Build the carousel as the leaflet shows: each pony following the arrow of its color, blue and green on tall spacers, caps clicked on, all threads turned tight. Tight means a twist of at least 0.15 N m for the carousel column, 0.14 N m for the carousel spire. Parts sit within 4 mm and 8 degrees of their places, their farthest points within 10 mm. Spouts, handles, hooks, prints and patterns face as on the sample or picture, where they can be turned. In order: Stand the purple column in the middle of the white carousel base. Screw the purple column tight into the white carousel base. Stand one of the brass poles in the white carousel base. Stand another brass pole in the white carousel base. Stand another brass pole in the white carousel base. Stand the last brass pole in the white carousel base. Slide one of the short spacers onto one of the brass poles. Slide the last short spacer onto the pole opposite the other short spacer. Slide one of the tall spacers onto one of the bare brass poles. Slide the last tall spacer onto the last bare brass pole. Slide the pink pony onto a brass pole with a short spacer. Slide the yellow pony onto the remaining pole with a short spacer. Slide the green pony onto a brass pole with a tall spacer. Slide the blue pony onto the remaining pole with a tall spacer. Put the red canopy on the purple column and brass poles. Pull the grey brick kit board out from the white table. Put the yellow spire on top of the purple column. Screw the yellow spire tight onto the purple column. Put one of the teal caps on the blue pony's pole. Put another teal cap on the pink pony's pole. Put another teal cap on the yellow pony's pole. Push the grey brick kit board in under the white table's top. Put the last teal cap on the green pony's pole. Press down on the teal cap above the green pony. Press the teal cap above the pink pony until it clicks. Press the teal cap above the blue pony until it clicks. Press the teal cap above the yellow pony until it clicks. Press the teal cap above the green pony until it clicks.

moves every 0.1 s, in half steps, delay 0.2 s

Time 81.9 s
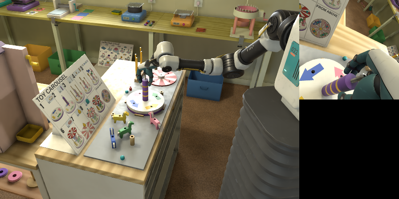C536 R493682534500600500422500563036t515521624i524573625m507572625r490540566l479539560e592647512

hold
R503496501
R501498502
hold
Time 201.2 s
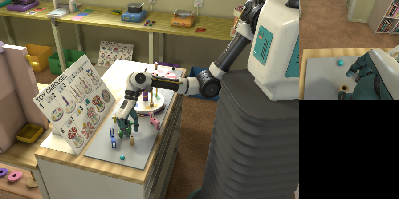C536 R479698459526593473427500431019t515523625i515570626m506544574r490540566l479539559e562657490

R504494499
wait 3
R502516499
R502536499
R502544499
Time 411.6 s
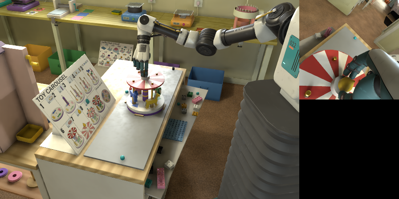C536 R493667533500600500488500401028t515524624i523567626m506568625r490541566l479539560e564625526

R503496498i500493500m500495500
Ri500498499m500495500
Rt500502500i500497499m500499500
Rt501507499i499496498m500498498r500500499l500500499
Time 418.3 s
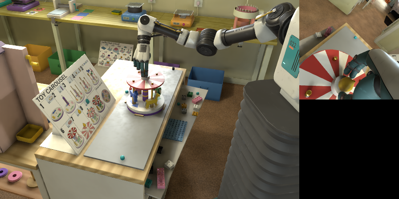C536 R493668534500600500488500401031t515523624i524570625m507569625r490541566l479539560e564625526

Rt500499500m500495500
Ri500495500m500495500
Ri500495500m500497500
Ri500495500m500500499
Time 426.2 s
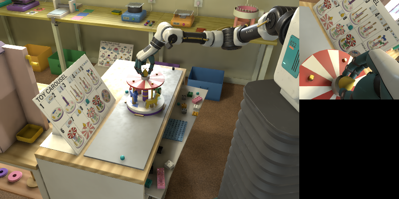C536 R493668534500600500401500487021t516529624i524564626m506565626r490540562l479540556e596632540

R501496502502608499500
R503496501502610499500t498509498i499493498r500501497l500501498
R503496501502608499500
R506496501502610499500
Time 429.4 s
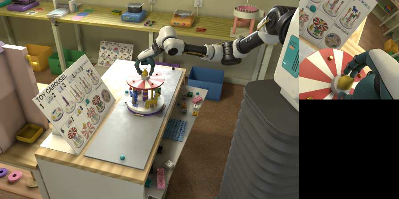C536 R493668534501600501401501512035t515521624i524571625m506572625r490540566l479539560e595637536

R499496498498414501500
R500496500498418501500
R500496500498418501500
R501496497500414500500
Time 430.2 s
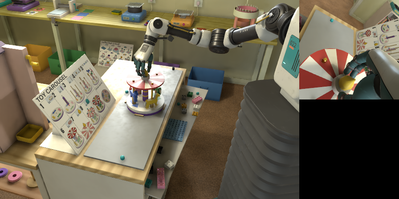C536 R493668534500600500460500409035t515521624i524571625m506572625r490540566l479539560e575628533

R505496497502466499500
hold
R507496500502498499500
R504496499
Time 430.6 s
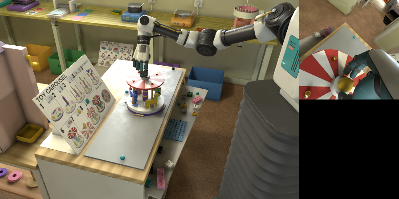C536 R493668534500600500488500401035t515521624i524571625m506572625r490540566l479539560e564625526

hold
hold
R501496494t500504500i500495500m500496500
R501496494501504502500
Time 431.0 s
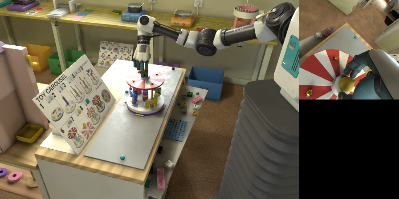C536 R493668534500600500488500401035t515521624i524571625m506572625r490540566l479539560e564625525

R502496496501522502500t500504500i500494500m500496500
R503496501500546500500t500499500i500494500m500496500
R504496502500570500500i500494500m500496500
R504496499500588500500i500494500m500496500
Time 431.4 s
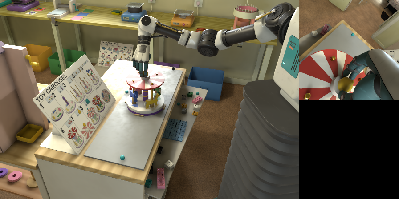C536 R492668534500600501472501404027t515524624i524565626m506567625r490540566l479539560e570627529

R503496498499592503500i500499499m500496500
R502496499499588503500m500498500
R500496500499584503500t500504500i499496499l500500499
R500496500498584501500t500509499i499493499m500497498r500500497l500500498
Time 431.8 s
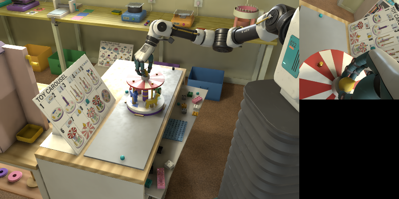C536 R493668533501600501421501438026t515523624i524563625m506565626r490540566l479539560e589628541

R502498499500584500500t501512498i499492499m500495498l500500497
R502498499500588500500i499493498m500495498r500500497
R500498500500596500500t501509498i498491498m500493498r500500497l501501498
R501498502500604500500r500500497l501501498
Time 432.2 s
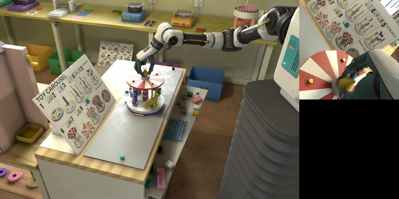C536 R493668533500600500400500494020t515527624i524561626m506565625r490540563l479540557e596632540

R503498501502608499500r500500497l501501498
R503498501502610499500m500494498r500500497l500500498
R504498499501610497500
R506498498501610497500t500510498r500501497l500500498
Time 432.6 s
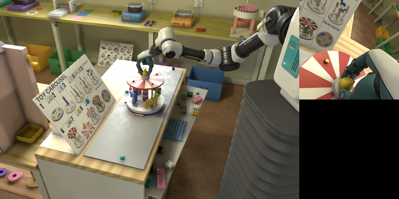C536 R492668534499600499424500565020t516527624i524560626m506563625r490540560l479541554e587649519

R506498498502608496500
R505498497502598496500
R505498497501576497500r499501499l500501498
R507498496499550498500
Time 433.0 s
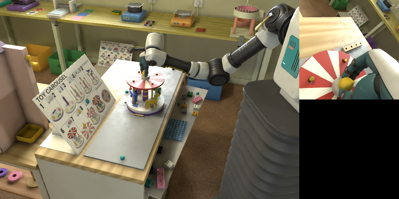C536 R492668534500600500490500599020t516527624i524561626m507564625r490541557l479541553e570649499

R505498497499522498500
Rt499509497r500502499
hold
hold
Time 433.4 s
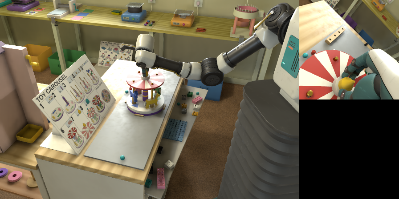C536 R492668534500600500512500599020t516527624i524561626m507564625r490542556l478542551e565646496

Rt499505499i499496498m500497499r500499500
Rt500500501i500500501m500500501
Rt500498500i500502500m500502500
Rt500496500i500504500m500504500
R503498498t500492500i500513499m500508499r500499502l500499501
R503498498500500500500t499495500i500512498r500499504l500499503
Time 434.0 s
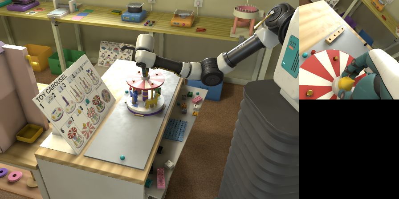C536 R493668534500600500512500599025t516525624i524564627m507566626r490542556l478542551e565646496

Rt499499500i499508498m500504499l501497504
Ri499500499r500499506l501499505
R500496500500488500500i499497500m500499500
R500496500500466500500r500500504l500500503
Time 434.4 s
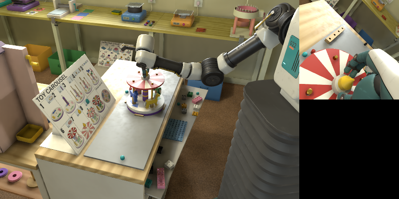C536 R493668534500600500512500599037t515521624i524575625m507572625r490541561l479539555e565646496

R502496499500440500500r500500502
R504496499500414500500r500500502l500500502
R504496499500398500500
R502496499500392500500
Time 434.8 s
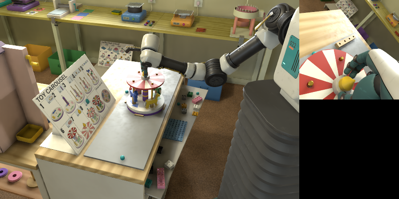C536 R493668534501600500473500596035t515522624i523572625m507572625r490540565l478539558e574650502

R501496497498392501500
R499496496498392501500
R501496494498392501500
R501496494498394501500
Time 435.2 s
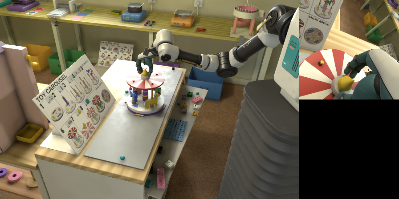C536 R493668534501600501413501549035t515522624i523572625m507572625r490540566l478539559e590646524

R501494497498400501500
R499494498498406501500
R499496498498414501500
R499496498498418501500
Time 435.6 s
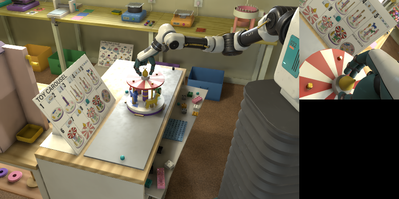C536 R493668534501600501402501479035t515522624i523572625m507572625r490540566l478539559e595630541

R499496498498418501500
R501496497498414501500
R501496497500408500500
R502496496500406500500
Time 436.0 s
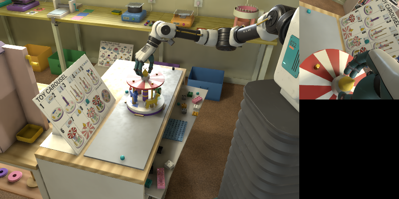C536 R493668534500600500432500427035t515522624i523572625m507572625r490540566l478539559e585628539

R501496494500420500500
R503496493500438500500
R505496497502466499500
R506496498502486499500
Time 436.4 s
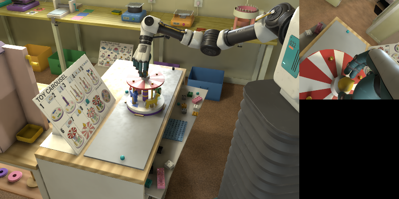C536 R492668533499600499482499402035t515522624i523572625m507572625r490540566l478539559e566626527

hold
hold
R502496499t500505500i500496500m500495500
R502496499500504500500
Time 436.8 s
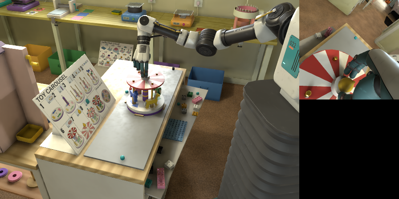C536 R493668533500600500488500401035t515522624i523572625m507572625r490540566l478539559e564625526

R502496499501522502500m500495500
R503496501501546502500t500499500i500496500m500495500
R506496501500572500500m500495500
R504496499500588500500i500496500m500495500
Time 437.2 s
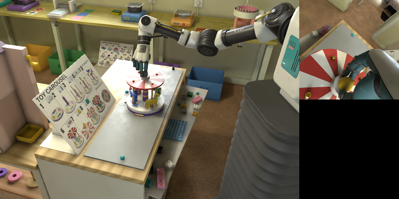C536 R492668534500600501472500404026t515525624i523567625m507566625r490540566l478539559e570627529

R503496498500592500500i500496500m499500500
R502496499498588501500i500496500m500500499
R500496500498586501500t500502500i501500500m500497499
R500496500501584502500t500506499i500499499m500495498r500500499
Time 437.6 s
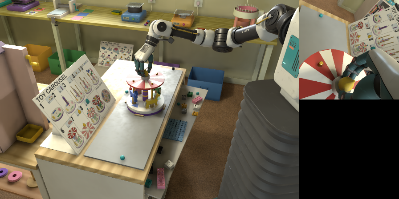C536 R493668534501600500421501439026t515524624i523564625m506565626r490540566l478539559e589628541

R502496499501584502500t501509498i499497499m499493498r500500497l501500497
R502498499500588500500
R502498499500596500500t500507499i499496499m500493498r500500497
R500496500500602500500r500500497l501501498
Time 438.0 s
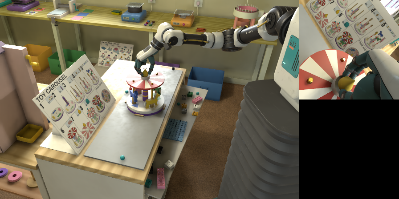C536 R493668534501600500400501495022t516527624i523564625m506564626r490540563l479539557e596632540

R500496500500608500500l501501498
R502496499502610499500r500500497l500500498
R502496499502610499500r500500497l500500498
R503498498502608499500
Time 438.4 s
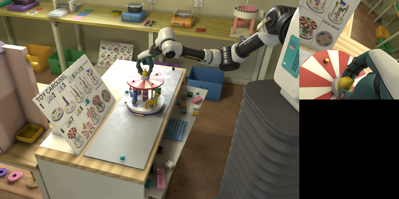C536 R493668534500600499424500565022t516527624i523563625m507563626r490540560l479540554e587649519

R504496499501610497500r500501498l500501498
R503496498501598497500
R503496498502576499500
R503496498502548499500t499505499i500499500m499496499r499501499l500501499
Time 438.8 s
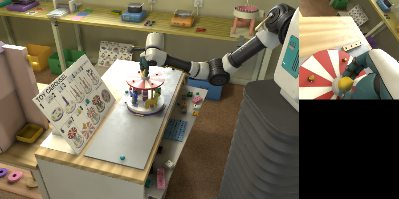C536 R493668534500600499490501600021t515526624i523563625m507563626r490541558l479541552e570649500

R503496498502522499500m499495498r499502500
R503496498l500500501
Rm500495498r500501501
Ri500498499
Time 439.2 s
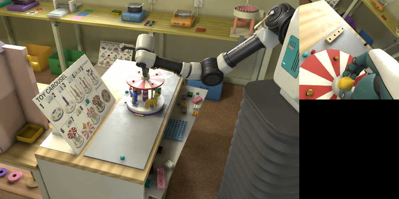C536 R493668534500600500513500599022t515526624i524564625m506563626r490542557l478542552e565646496

Rt500503499i500499499m500498499
Rt500501500i500501500m499500500r500500499l500500499
Rt500498500i500503500m500502500
Rt500496500i500504500m500504500
Rt500493500i500507501m500509500r500500502l500500502
Rt500496500m500507500l500500502
Rt500499500i500504500m500504499r500498506l501498505
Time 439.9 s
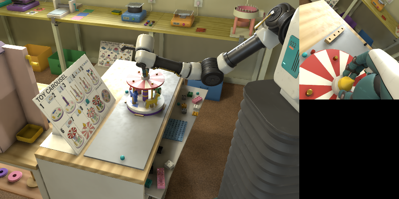C536 R493668534500600500512500599028t515524624i524567625m506567626r490542557l478541552e565646496

Rl501499503
R502496499500488500500r500500503l500500503
R502496499500468500500t500501500r500500502l500500502
R502496499500440500500r500500502
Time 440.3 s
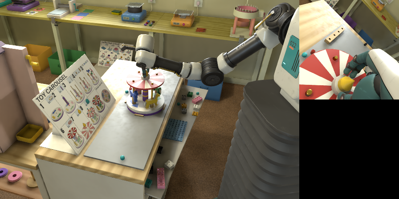C536 R493668534500600500512500599036t515521624i524572625m506572625r490540563l478540556e566646496

R503496498500414500500
R503496498498398501500r500500502l501500501
R502496499498392501500
R502496499500392500500l500500501
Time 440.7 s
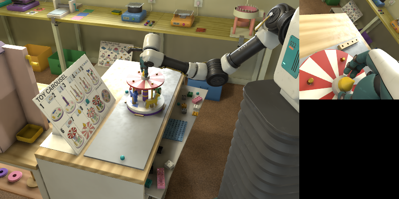C536 R493668534501600500464500593035t515522624i524572625m506572625r490541565l478540558e578651507

R501496497501392502500
R501496494498392501500l500499501
R501496494498394501500
R499494496498400501500
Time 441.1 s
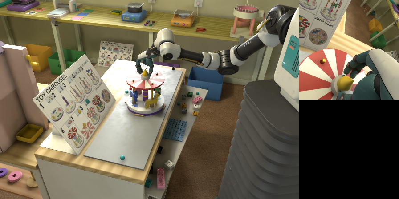C536 R493668534501600501409500541035t515522624i524572625m506572625r490541566l478540559e593642531

R501496497498410501500
R499494498498416501500
R499496498497418499500
R500496500497418499500
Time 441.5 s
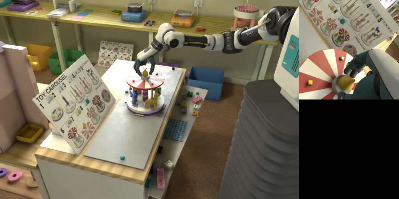C536 R493668534500600501404501472035t515522624i524572625m506572625r490541566l479539560e594628542

R501496497498414501500
R501496497500410500500
R501496497500406500500
R501496494500418500500
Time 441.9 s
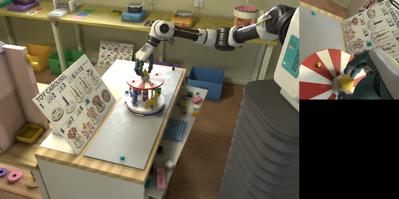C536 R493668534500600500437500423035t515522624i524572625m506572625r490541566l479539560e581628536

R503496493500438500500
R505496497502466499500
hold
hold
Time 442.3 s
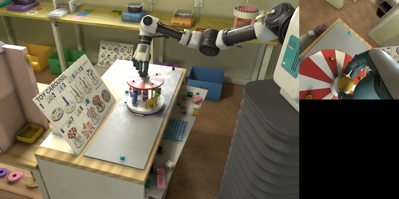C536 R492668533500600499484499401035t515522624i524572625m506572625r490541566l479539560e565625526

hold
Rt500505500i500496500m500496500
hold
Rt500505500i500496500m500496500
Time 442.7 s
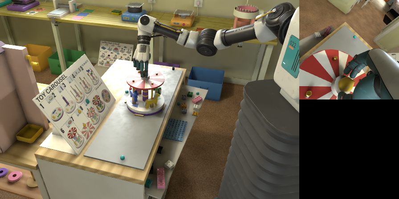C536 R493668534500600500486500401035t515522624i524572625m506572625r490541566l479539560e564625526

Rt500504500i500496500m500496500
R505496497t499499500i500496500m500496500
Ri500496500m500496500
Ri500495500m500496500
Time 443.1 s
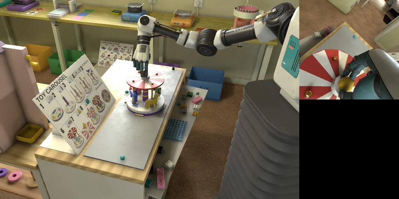C536 R493668534500600500486500401025t516526625i524566625m506567625r490541566l479539560e565625526

Ri500495500m500495500
Ri500495500m500501500
Rt500504499i500499499m500499499
Rt501509498i499499499m500498499r500500498l500501499
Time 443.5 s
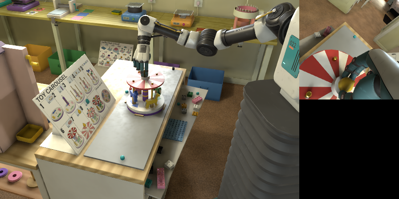C536 R493668533500600500486500401023t515524625i524562626m506563626r490541566l479539560e565625526

Rm500497499r500500497l501500497
R503496498501504502500t501507499i499497499
R502496499501526502500t500505499r500500497l501500497
R502496499501552502500r500500497
